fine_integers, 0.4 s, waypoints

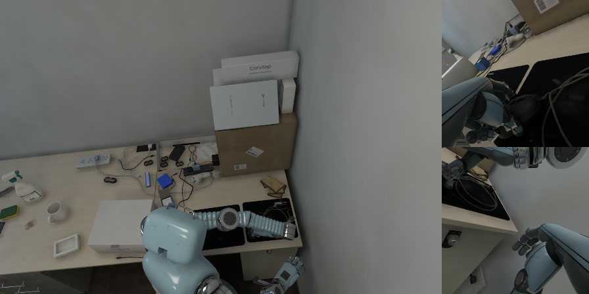R 384 -277 22, 0 0 -100, 100 0 0, 108, tips 16 23 126, 25 155 127, 7 155 127, -11 156 122, -28 156 103. L 466 -53 27, -1 -8 -100, 18 -98 7, 48, tips 14 -82 125, 28 -145 131, 8 -148 131, -9 -63 72, -21 -61 63. Camera -10 -395 1501, 41 47 -78, 66 -75 -10
38405,-27705,2196,-22194,-22220,16,10800,1609,2280,12634,2490,15522,12732,653,15514,12729,-1139,15585,12244,-2802,15587,10299,46648,-5320,2737,30522,2754,-273,4791,1447,-8213,12460,2845,-14536,13056,765,-14772,13101,-941,-6298,7221,-2086,-6053,6315

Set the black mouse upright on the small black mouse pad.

38386,-27733,2192,-22206,-22216,12,10800,1608,2282,12634,2492,15526,12730,655,15507,12731,-1141,15580,12247,-2805,15589,10297,46664,-5353,2741,30526,2715,-251,5542,1947,-8313,12360,2848,-15472,12754,716,-15711,12900,-964,-6326,7213,-2049,-6028,6379
